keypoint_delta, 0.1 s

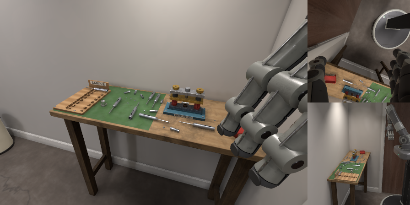R 184 105 121, 0 100 0, -99 0 -11, 152, tips 0 -92 176, 30 90 178, 0 90 178, -30 90 178. Base. Camera 1254, 1 51 86, 100 -2 0

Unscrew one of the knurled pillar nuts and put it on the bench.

R500500503500501499500500499 B532499477
